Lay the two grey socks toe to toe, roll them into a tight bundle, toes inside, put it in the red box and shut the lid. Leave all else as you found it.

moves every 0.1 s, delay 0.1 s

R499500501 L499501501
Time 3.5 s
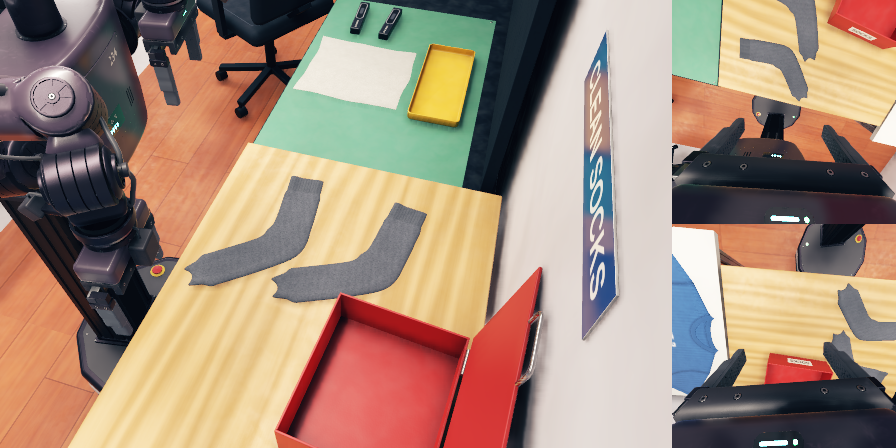C551 R438656345500600501512499599110e362587349 L442632430500600500489500401110e407571505

B499496496
B497486488
B495473477
L496501496 B493463467
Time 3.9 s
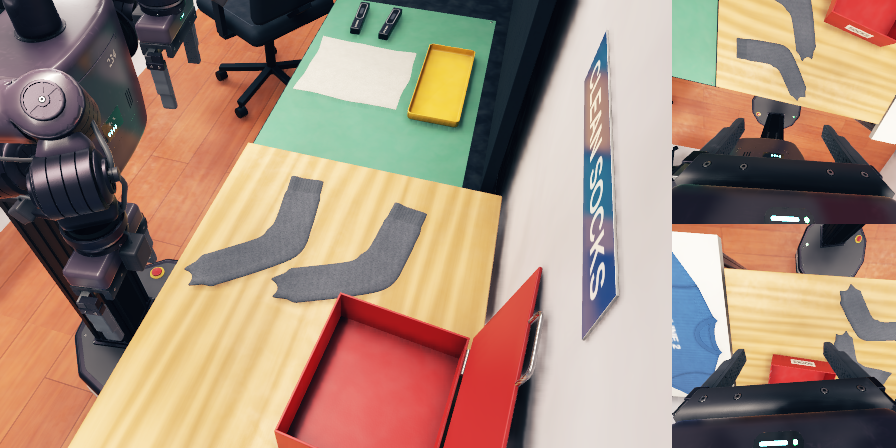C551 R433655338500600500515500599110e356587344 L440632424500600499485499401110e407571498

B492457463
B492458464
R499501502 B493465469
B495476478
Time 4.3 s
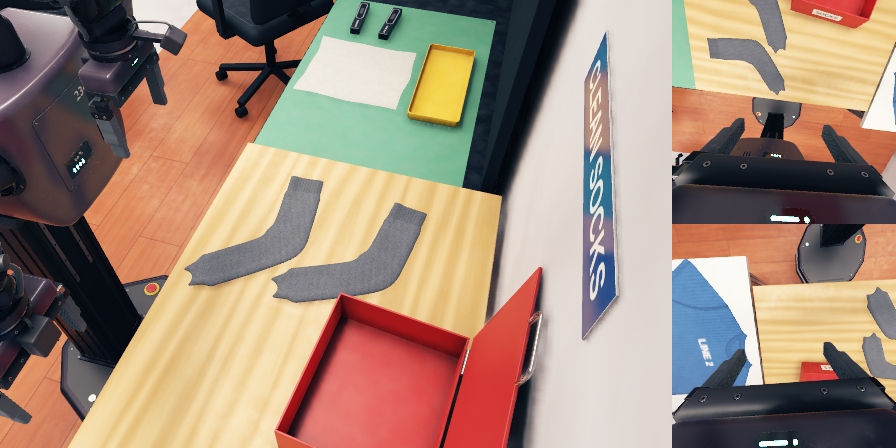C551 R412657311500600501526499597110e338587328 L429632395500600501474501403110e406571476

B498489490
hold
hold
hold
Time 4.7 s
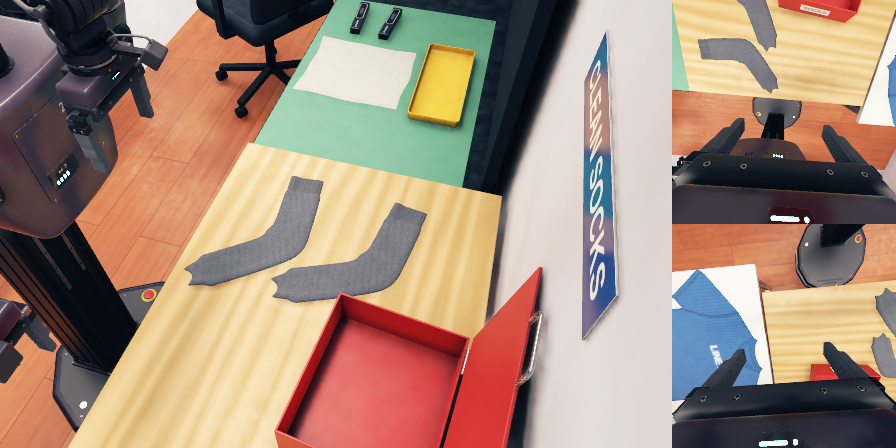C551 R410656311500600500527500596110e336587326 L428632395500600500473500404110e406571474

hold
hold
hold
hold
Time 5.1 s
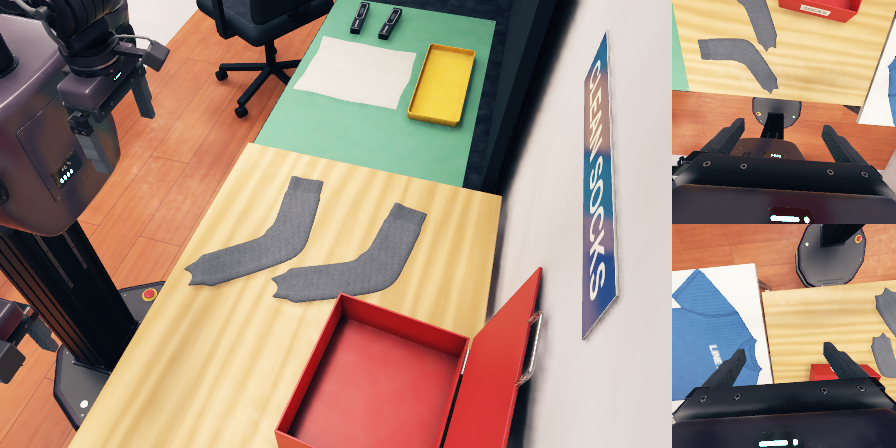C551 R410656309500600501528499596110e336587326 L427632392500600500473500404110e406571472

hold
hold
hold
R499501500500499500500
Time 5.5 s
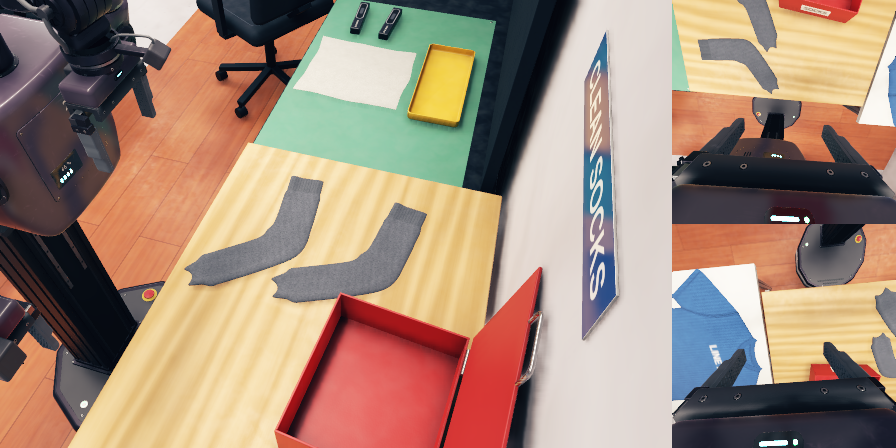C551 R410656310500600501527500596110e336587326 L428632394500600500473500404110e406571473

R499501501500496500500
R500501503500491500500
R501502504500485500500
R502503505500480500500
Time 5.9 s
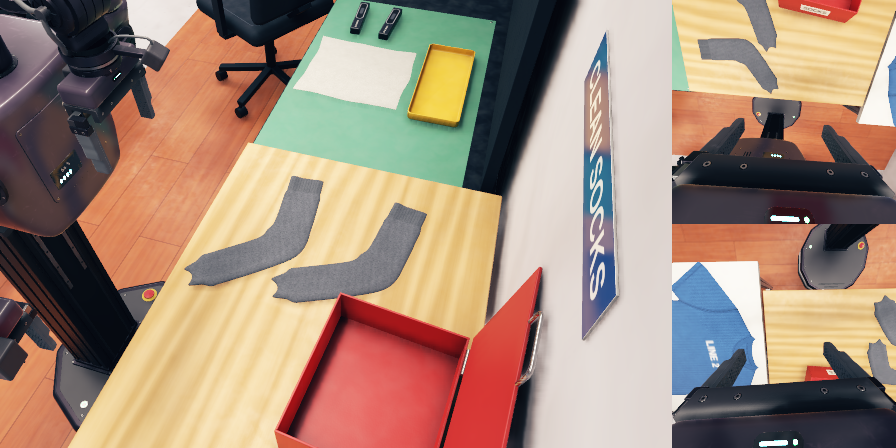C551 R410656310500600501514499599110e336586327 L428632393500600500473500404110e406571473

R503503505499476500500e503500499
R503503505499472500500e503500498
R504504505500469500500e504499499
R504505506500466500500e504498500
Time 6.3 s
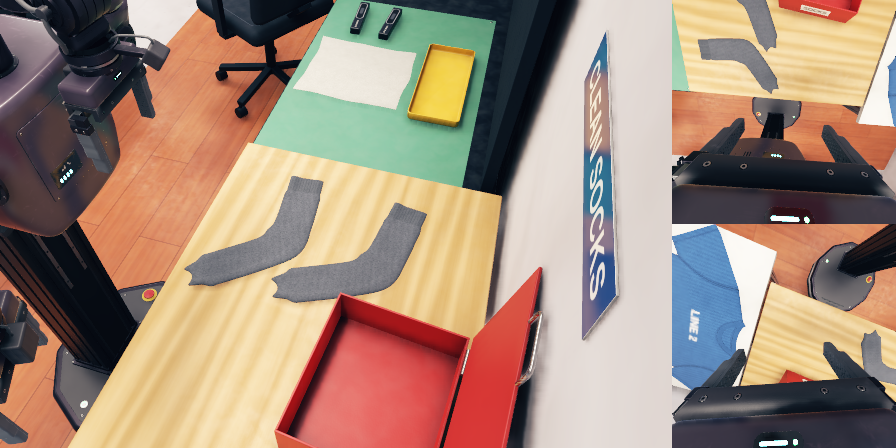C551 R412658312500600500473500596110e337586326 L428632393500600500473500404110e406571473

R504505507500463500500e504498500
R504504508500462500500e504498500
R504504508500462500500e504499500
R504505507500462500500e504499500
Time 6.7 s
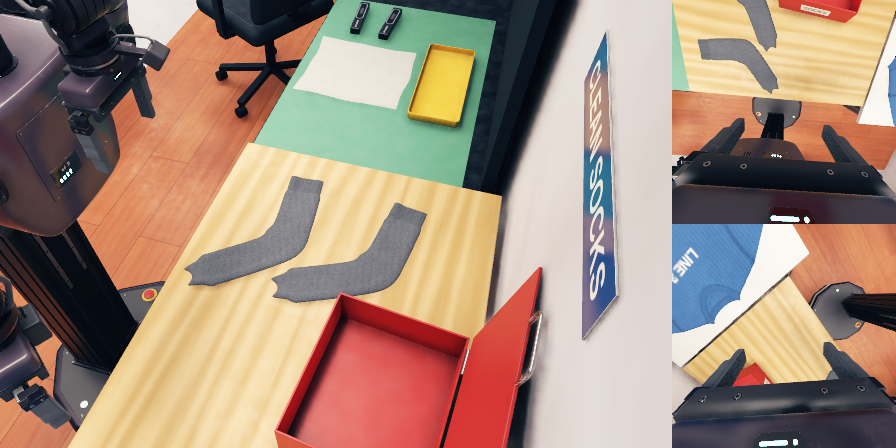C551 R414659314500600500424500565110e339586326 L428632393500600500473500404110e406571473

R504505507500464500500e504498500
R504504507500466500500e504498501
R503504507500468500500e503498501
R502503506500472500500e503499500
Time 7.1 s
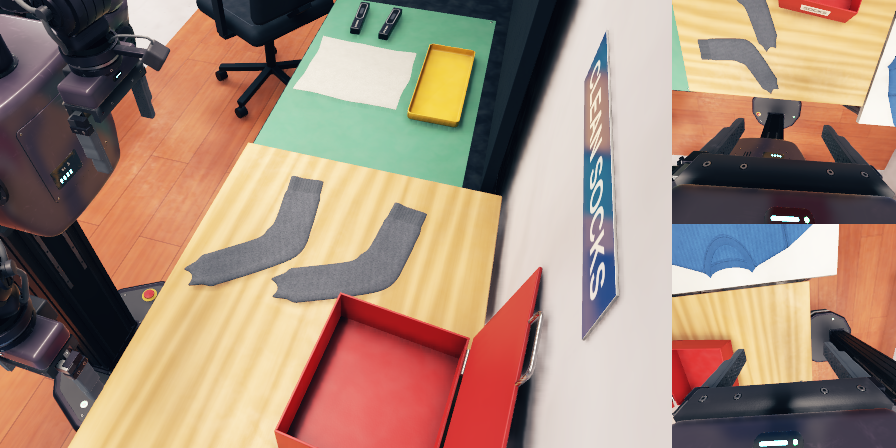C551 R416661317500600500402500518110e340586325 L428632393500600500473500404110e406571473

R502503505500477500500
R501503504500481500500
R501502504500486500500
R500501503500492500500
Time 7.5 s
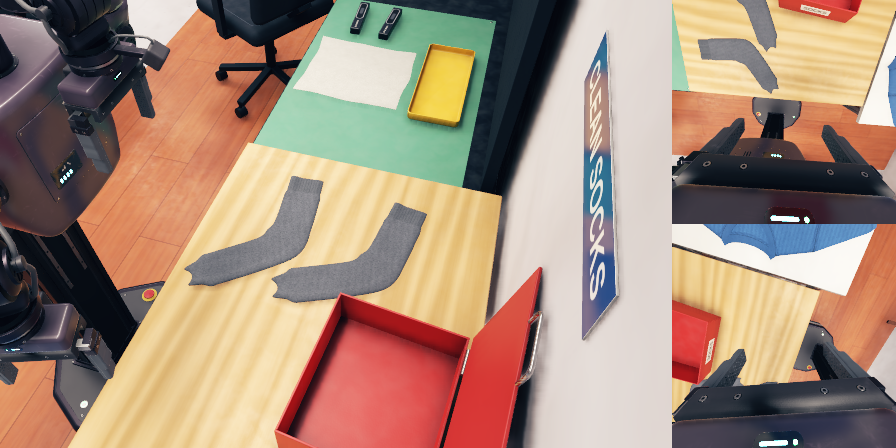C551 R417662318499600500401499487110e341585326 L428632393500600500473500404110e406571473

hold
hold
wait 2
R499501503
R498501503
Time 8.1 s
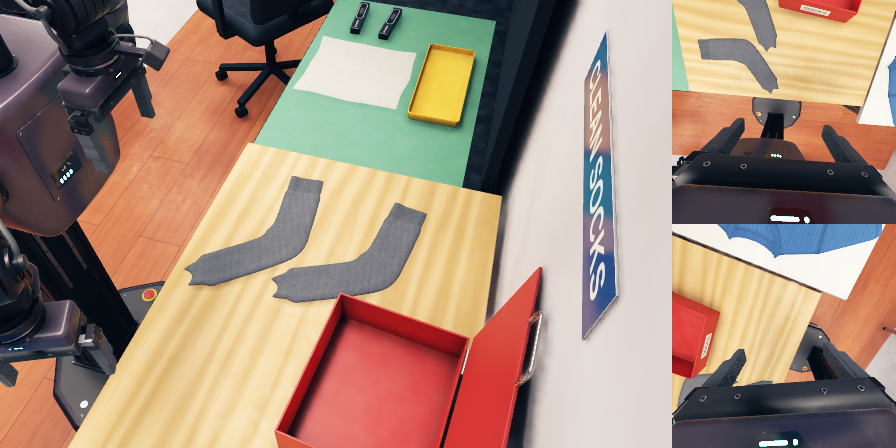C551 R417662318499600500401499486110e341585326 L428632393500600500473500404110e406571473

hold
hold
L503505504498493501460
L509511507497484502460
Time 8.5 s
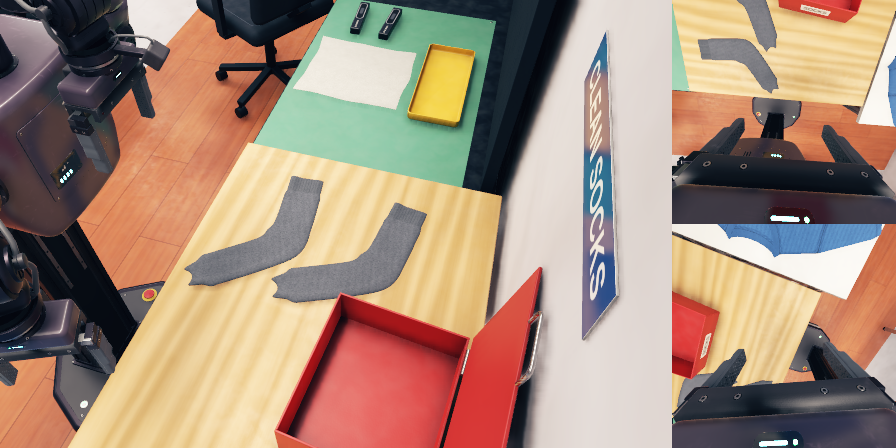C551 R417662318500600500401500486110e341585326 L429634394499600498480498402110e408572474

L517517512495474503460
L522521515492466504460
L525524516491461505460
L526525516491458506460
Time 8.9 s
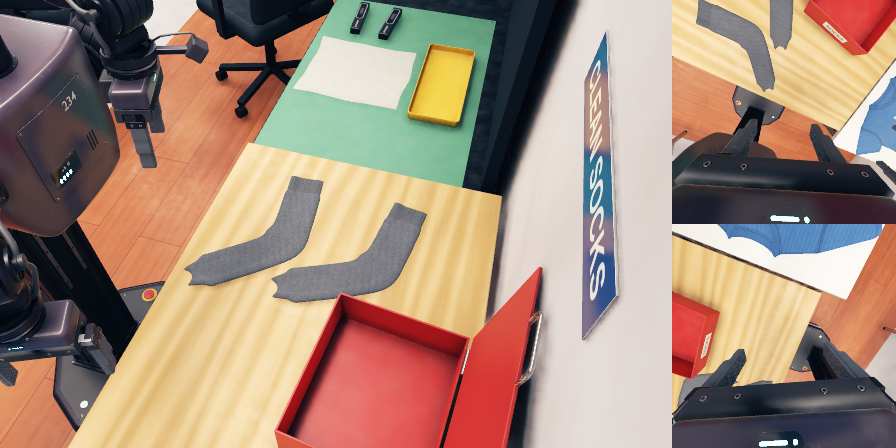C551 R417662319500600500401500486110e341585326 L438642399496599488525489404070e426579485

L525525516492457507460
L525525516492457507460
L526525515492458509471
L526524515492458511500
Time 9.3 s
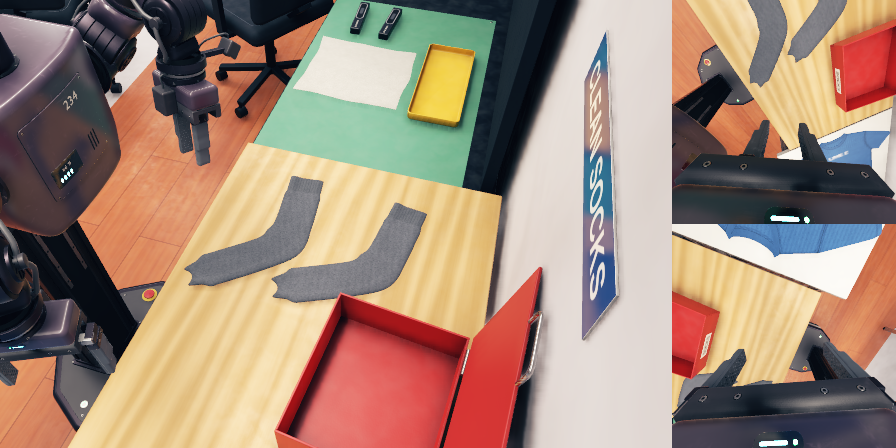C551 R417662319500600500401500486110e340586326 L450653405497596473580486441026e439593500

L526524516493458512500e511527528
L525524516493458513500e507526527
L525523516493458514500
L526523516493457514500
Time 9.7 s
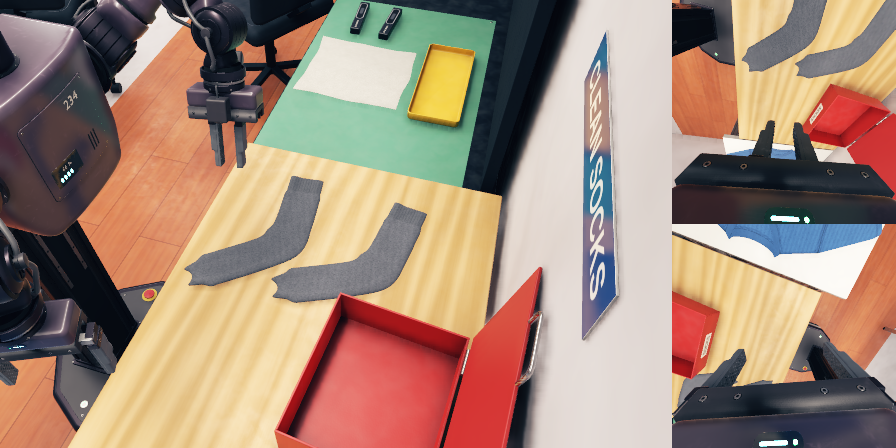C551 R417662319500600500401500486110e340585326 L462663412500592461600502503025e443606512

L526524516493457514500
L526524516492458515500
L525523515492459516500e497522518
L524522515493459517500e496518515
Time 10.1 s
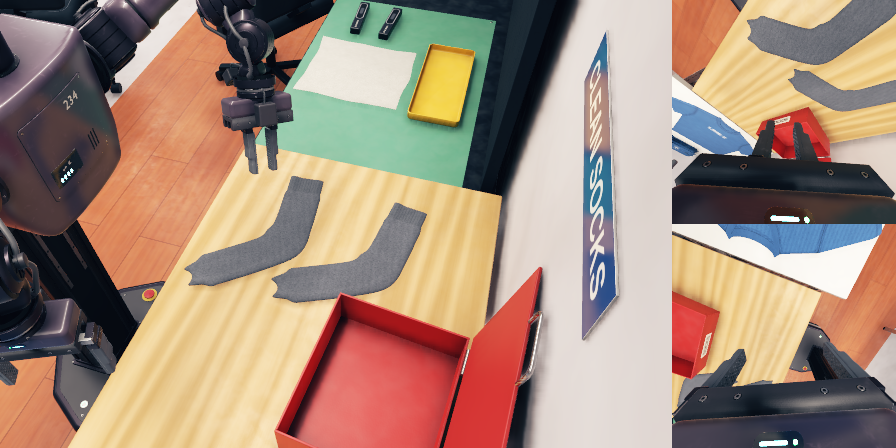C551 R417662319500600500401500486110e340586326 L474673419506588453575527560025e443618522

L525522515493459518500e497518513
L525523516492459518500
L526523516492459517500
L526523516492459517500
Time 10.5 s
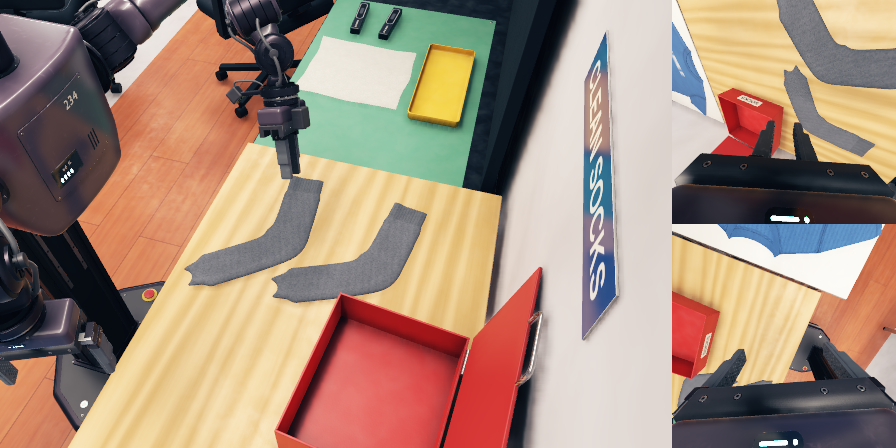C551 R417662319500600500401500486110e340586326 L485683426514585449516549586025e442627528

L525522515492459517500
L525522516492459517500e498510505
L525522516491459517500e498507504
L525522516491459517500
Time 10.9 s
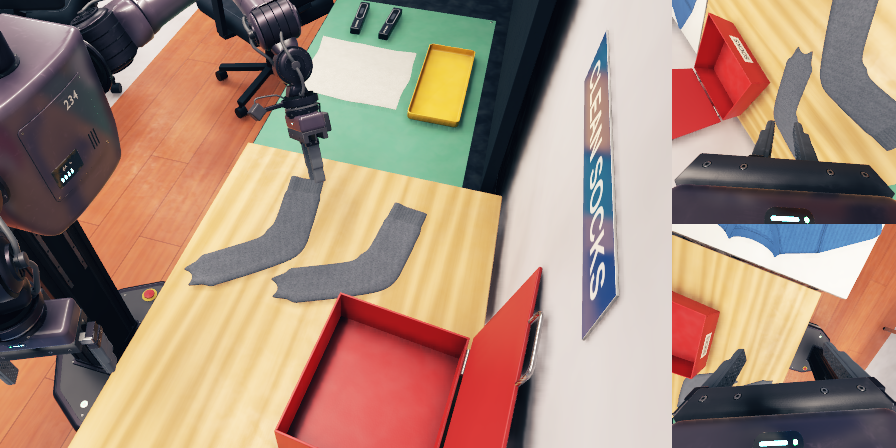C551 R417662319500600500401500486110e340585326 L497693433524583450451555568025e440632531

L524523516491459517500
L525523517491458517500
L525523517490458516500
L525523517490459515500
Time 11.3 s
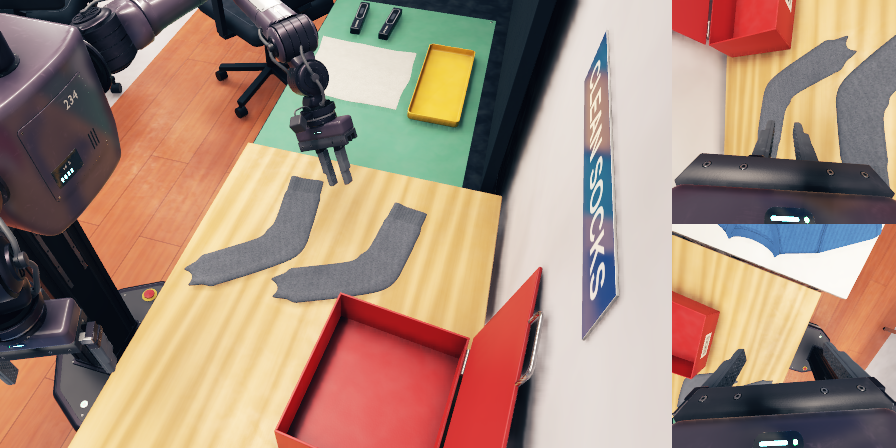C551 R417662319500600500401499486110e340585326 L508703440532584456411542515025e442637530

L525523517490458514500e507505494
L525522517490457512500e509504491
L524523518490457512500e509505491
L524523518490458512500
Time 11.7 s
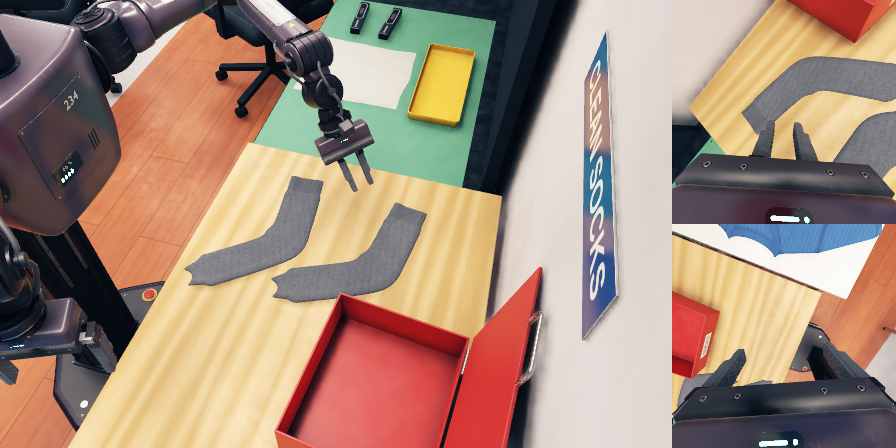C551 R417662319500600500401500486110e340586326 L520713448541585467416521450025e445640528

L523521516490460510500
L520520515492464509500
L514515512494473507500
L508509507496482505500
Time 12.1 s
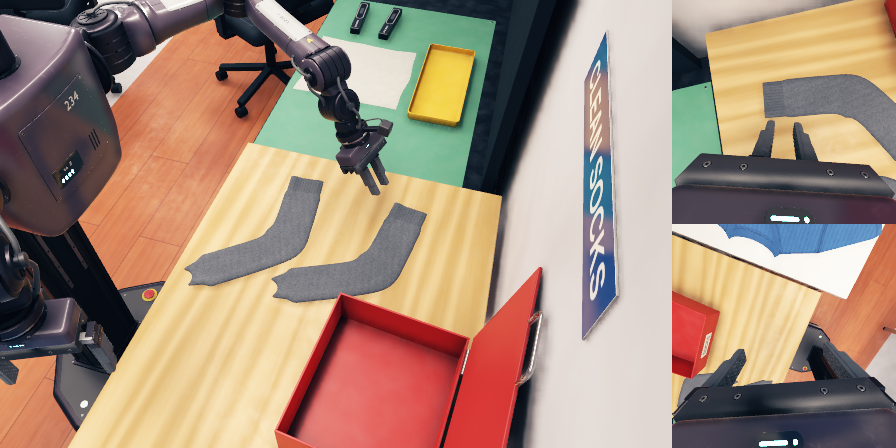C551 R417662319499600500401499486110e340586326 L529722454543588479451503413025e449644522

L503505504498491502500
hold
L499500501500500500500
L499500500
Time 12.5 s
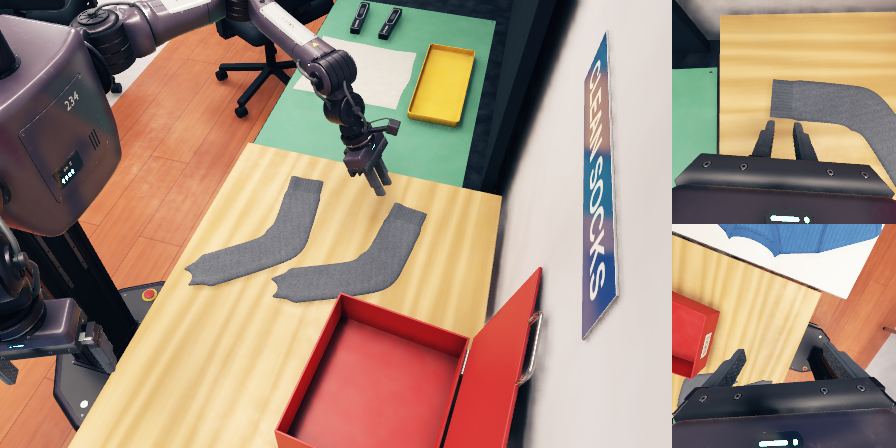C551 R417662319500600500401500486110e340586326 L530723455543588481459500409025e450644522

hold
R499501500500500499500
R499501499501500498500
R499501498502501498500
R499501497503502497500
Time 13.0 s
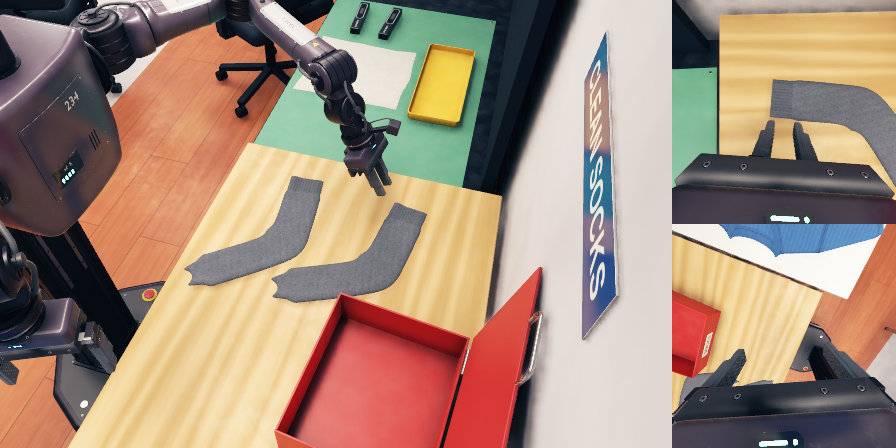C551 R417662319501600501401501486110e339587325 L530723455543588481458500409025e450644521

R500502497504503495500
R500502496505504494500
R501503496506504494500
R502503496507504493500
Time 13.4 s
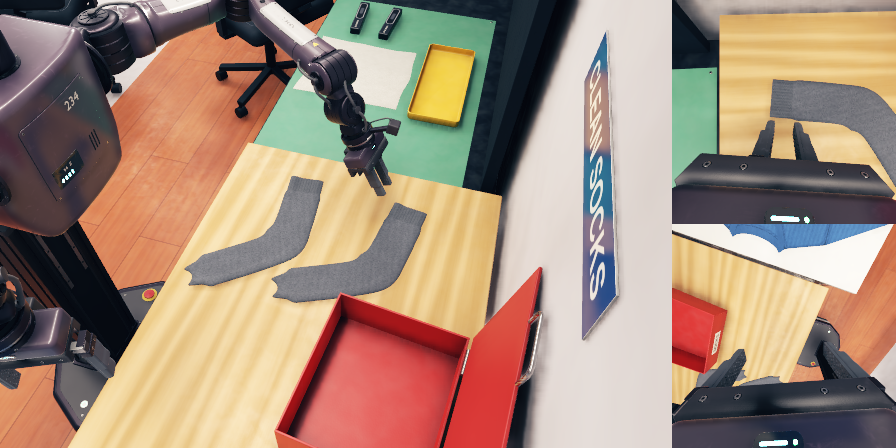C551 R418663317509599508401509491110e334593321 L530723455543588481458500409025e450644521

R503504497508504492500e489521483
R505505498509504492500e489525481
R507507499510504491500e491527482
R509508502511504491500e492531482
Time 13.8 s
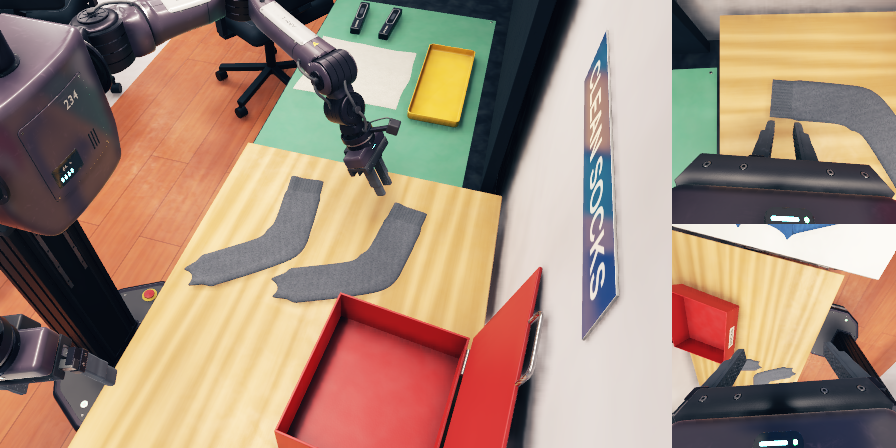C551 R420665316521596520402522499110e328604313 L530723455543588481458500409025e450644521

R512508505511503491500e496533481
R515508509512502491500e500536481
R519508513513500491500e504538480
R522508518513499491500e510539481
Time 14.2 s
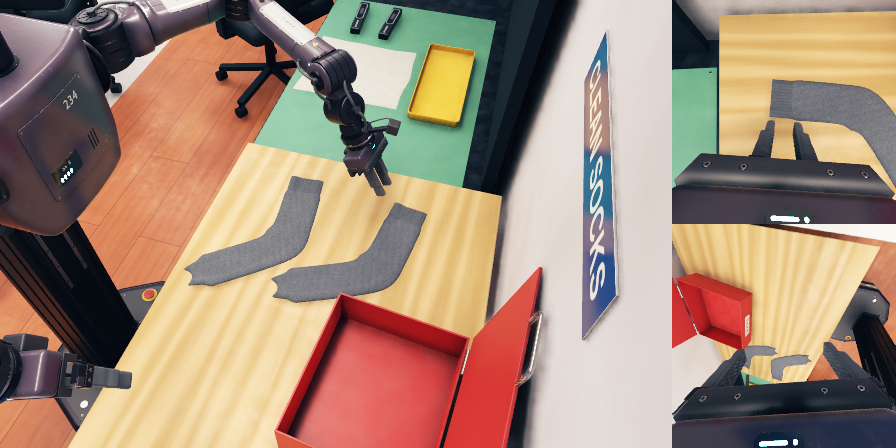C551 R427668318535587536406534508110e327621305 L530723455543588481458500409025e450644521

R525506523513497492500e515539480
R527505528513496493500e523539481
R529503533512495494500e530537482
R530502539511493495500e537534485
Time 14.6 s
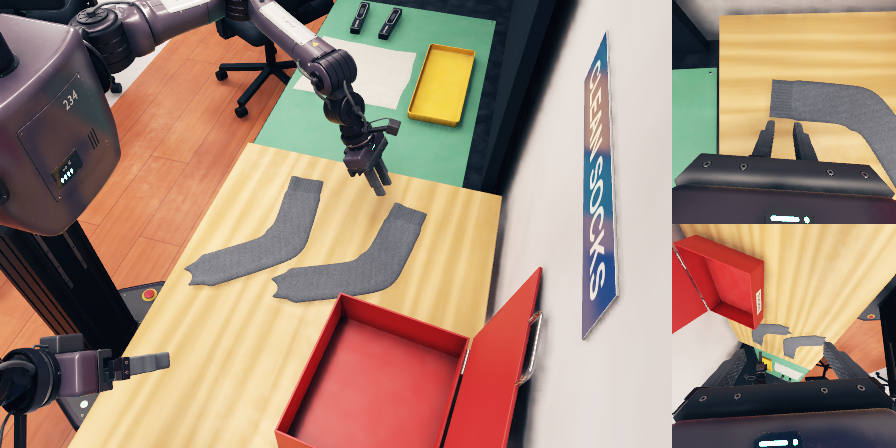C551 R439670329542573554410543512110e336637297 L530723455543588481458500409025e450644521

R530501543511492497500e542531487
R528502545510492499500e547527489
R528502547509492501500e552520493
R526505549508492505500e556513498
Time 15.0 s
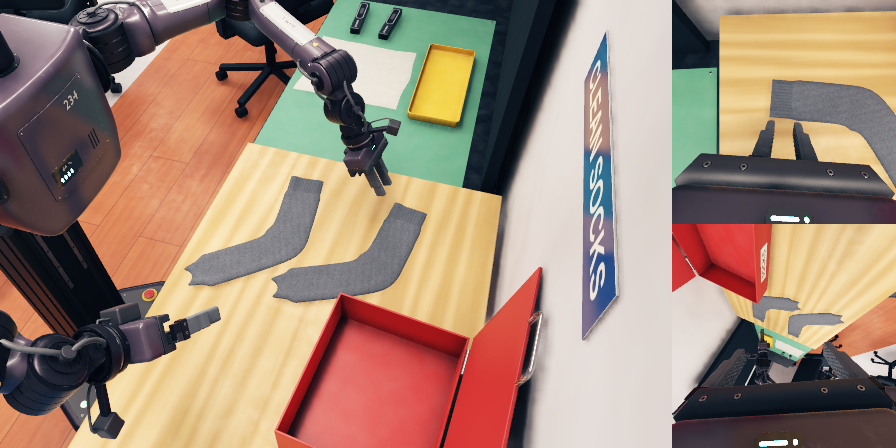C551 R452670348537562570411544508110e355648293 L530723455543588481458500409025e450644521

R523508550506492507500e558507501
R520510550504492508500e556504507
R517513551502492510500e557497511
R514515550499493510500e555492514
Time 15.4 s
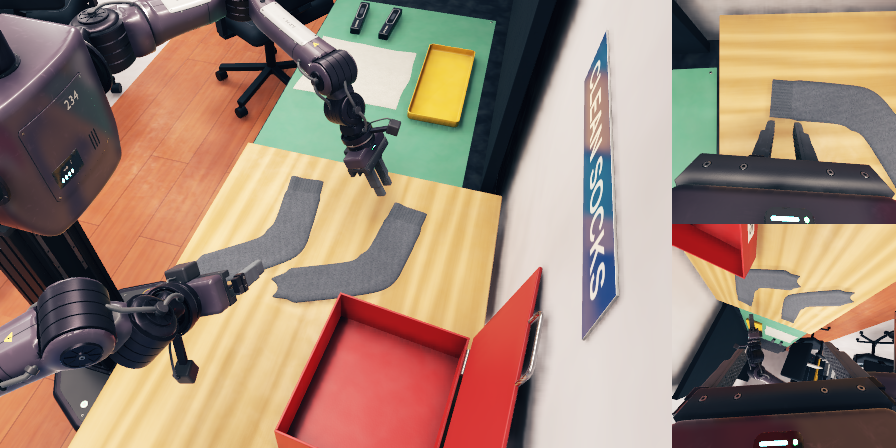C551 R463674370520559578405532499110e380650295 L530723455543588481458500409025e450644521

R511516548496493510500e553489520
R508518545494493510500e551485524
R505520541491494509500e547481525
R504522536489496507500e540478529
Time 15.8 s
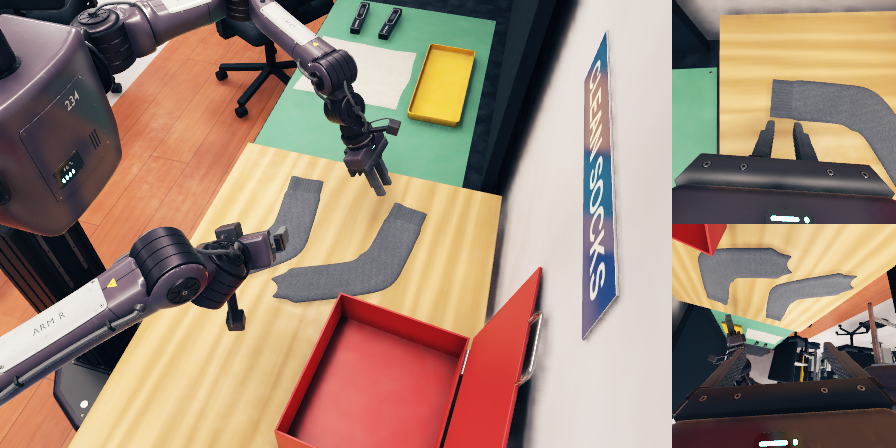C551 R468682391501566575402516487110e401643305 L530723455543588481458500409025e450644522

R503522531487497506500e537478531
R503522526486497505500e534475534
R503522520485498504500e530475536
R504521514484499503500e525475535
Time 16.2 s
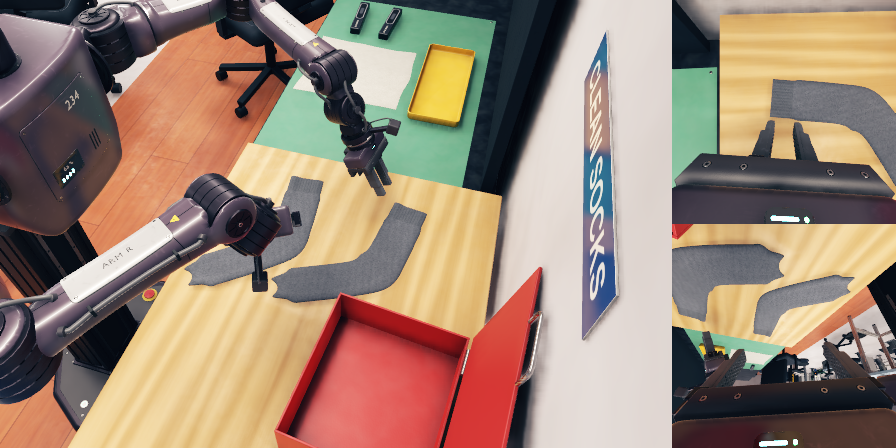C551 R470692404490580560402503480110e416633319 L530723455543588481458500409025e450644522

R504519509484499501500e521475536
R506517504484500500500e517476536
R507515500484501499500e513478534
R508513497485501498500e510480533
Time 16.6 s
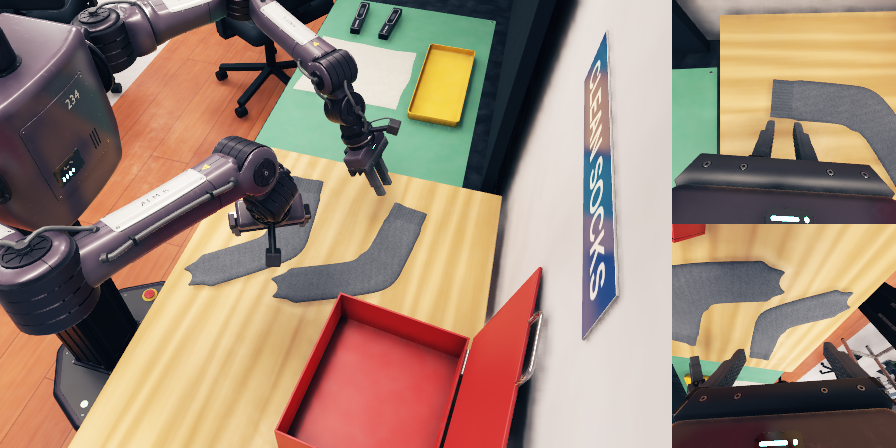C551 R473700408488592538402496479110e423623334 L530723455543588481458500409025e450644522

R509510495486501497500e508481532
R509508494486502496500e506484530
R509505493488502496500e504486528
R508503492489501497500e502488525
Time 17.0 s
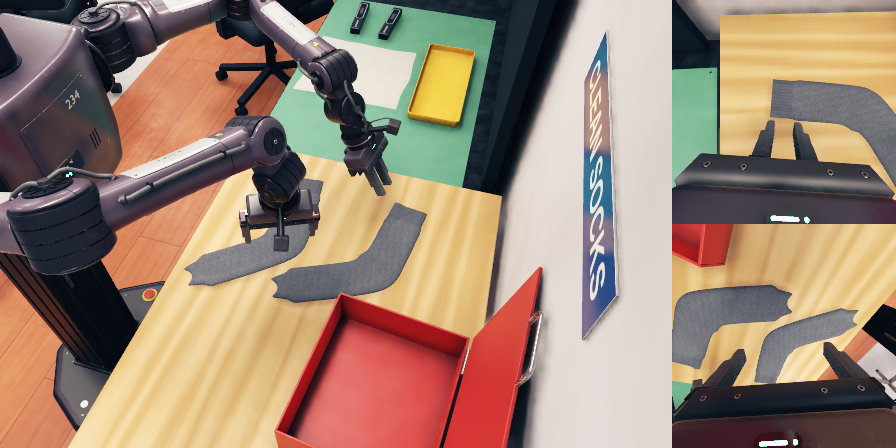C551 R477704406493598517402496482110e426616346 L530723455543588480458500409025e450644522

R508502492491501496500e502490522
R507501494492501496500e501492519
R505500494494501497500e501494516
R504500495495501498500e501496513
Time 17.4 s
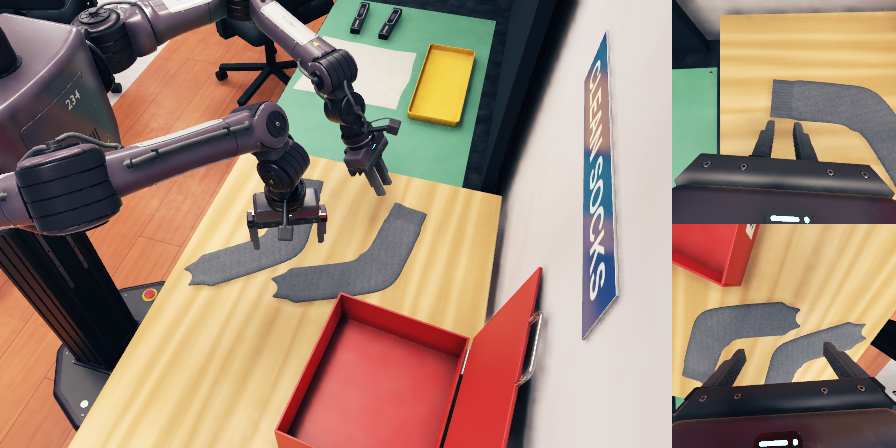C551 R481704403498600504401499484110e426612354 L530723455543588480458500409025e450644522

R502500497497501498500e501497510
R501500498
hold
R498501499500500500500
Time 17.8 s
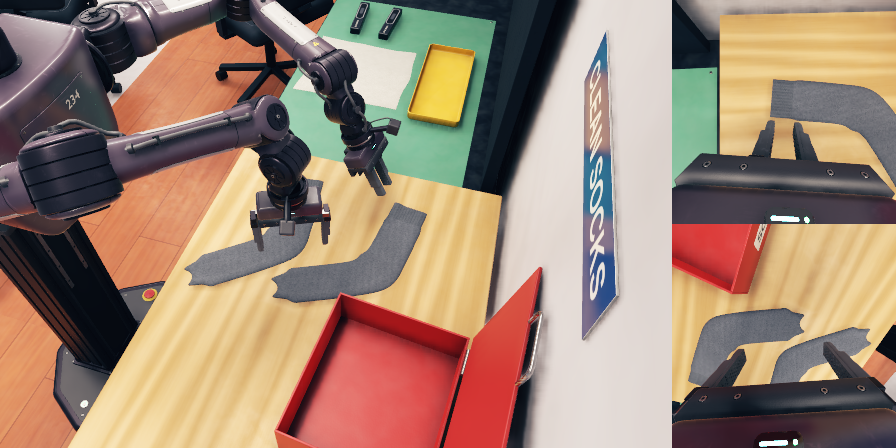C551 R483704402500600500401500486110e426611356 L530723455543588480458500409025e450644521

hold
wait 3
R498501498
hold
hold
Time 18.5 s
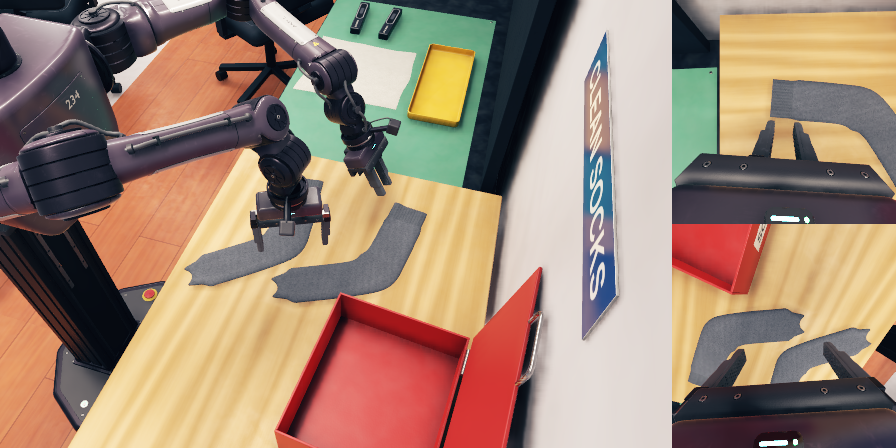C551 R482704402500600500401500485110e426611355 L530723455543588480458500409025e450644522

hold
R499509499500500500460 L504508498
R499520499500500500460 L509516496
R500530500500500500460 L514525494
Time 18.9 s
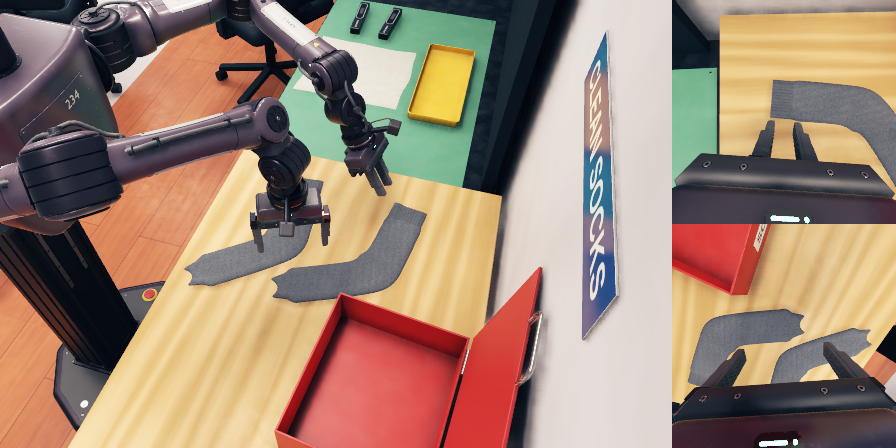C551 R482707401500600500401500485110e427614355 L531725455543588481458500409025e452645519

R500536500 L517528493
R499539500500500500460 L513525494
R499539500500500499460 L507518496e508505486
R499538500500500499461 L502514498
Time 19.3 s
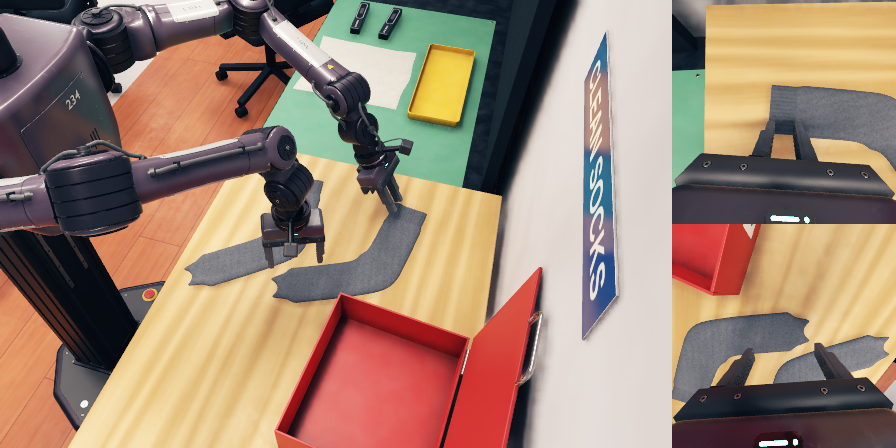C551 R483723402499600500401499485070e431623356 L538736452542588480458500409025e456649513

R499536500e507520510 L500510499
R499529501 L499507499
R499522500
R499517499
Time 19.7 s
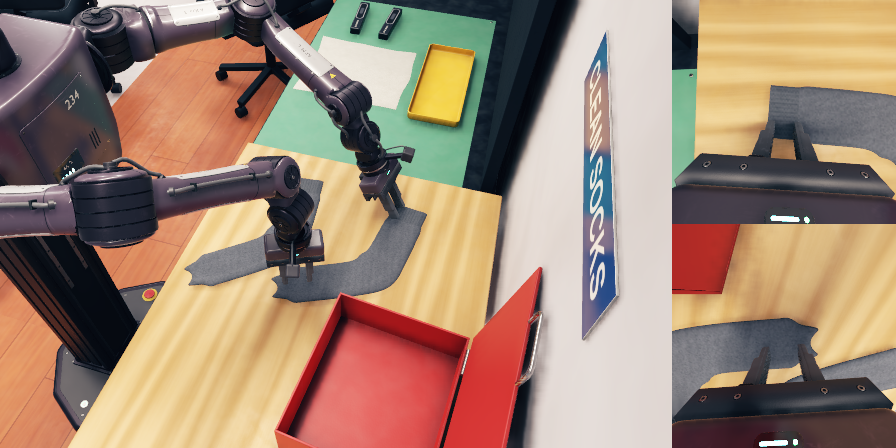C551 R483737402500600500401500486038e433631359 L539739452543588480458500409026e456650512

R500513499
R500507499
hold
hold
